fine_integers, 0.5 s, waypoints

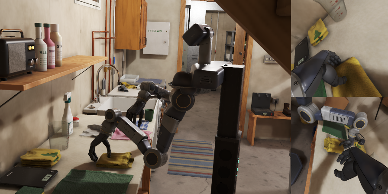R 386 -11 152, 0 0 -100, 26 96 0, 26, tips 15 26 124, 21 67 125, 4 67 125, -13 68 122, -28 70 109. L 484 202 31, -25 -7 -97, -93 -25 26, 52, tips 15 -13 124, 21 -80 125, 4 -80 125, -12 -81 122, -28 -83 109. Base. Camera -256 1576 673, 34 -92 -20, -93 -36 4
38553,-1100,15197,-4165,-31128,50,2571,1508,2625,12427,2132,6689,12493,367,6701,12541,-1269,6772,12155,-2756,7010,10949,48371,20184,3073,23171,-17848,-2353,5199,1500,-1333,12424,2105,-8039,12503,388,-8025,12512,-1228,-8096,12155,-2786,-8298,10903,0,0,0

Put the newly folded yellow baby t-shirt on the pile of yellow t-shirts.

38546,-1106,15200,-4002,-31165,148,2590,1519,2634,12428,2135,6683,12495,364,6695,12544,-1267,6778,12152,-2750,7028,10950,48371,20184,2873,23231,-17902,-2230,5173,1506,-1382,12424,2101,-8003,12502,393,-7986,12509,-1224,-8067,12153,-2774,-8269,10892,2,-7,0
